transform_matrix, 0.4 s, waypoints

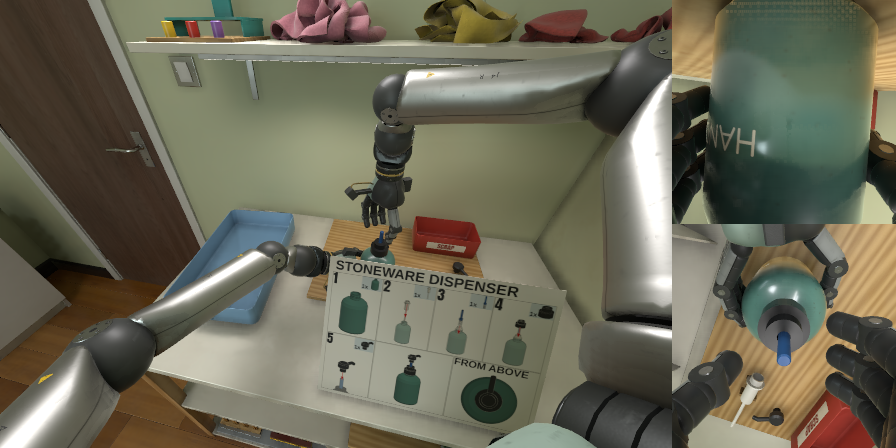R 552 -305 230, -1 -1 -100, 100 -3 0, 55, tips 0 -37 145, 23 36 146, 0 36 147, -23 36 146. L 550 -304 88, -3 -90 -43, 100 -3 -1, 87, tips 0 55 145, 23 -50 146, 0 -50 147, -23 -49 146. Base. Head -20 38. Camera 137 -32 624, 74 -27 -62, -34 -94 0
right matrix: 0.026 1.000 -0.005 0.552 1.000 -0.026 -0.007 -0.305 -0.007 -0.005 -1.000 0.230; gripper: 0.055; thumb: 0.000 -0.037 0.145; index: 0.023 0.036 0.146; middle: 0.000 0.036 0.147; ring: -0.023 0.036 0.146
left matrix: 0.008 0.999 -0.033 0.550 0.433 -0.033 -0.901 -0.304 -0.901 -0.008 -0.433 0.088; gripper: 0.087; thumb: 0.000 0.055 0.145; index: 0.023 -0.050 0.146; middle: 0.000 -0.050 0.147; ring: -0.023 -0.049 0.146
base: 0.000 0.000 0.000
head: -0.350 0.659

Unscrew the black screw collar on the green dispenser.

right matrix: 0.026 1.000 -0.005 0.551 1.000 -0.026 -0.007 -0.305 -0.007 -0.005 -1.000 0.177; gripper: 0.056; thumb: 0.000 -0.038 0.145; index: 0.023 0.036 0.147; ring: -0.023 0.036 0.147
left matrix: 0.007 0.999 -0.033 0.550 0.433 -0.033 -0.901 -0.304 -0.902 -0.008 -0.433 0.087; gripper: 0.072; thumb: 0.000 0.029 0.144; index: 0.023 -0.034 0.146; middle: 0.000 -0.035 0.146; ring: -0.023 -0.035 0.146
head: -0.347 0.661
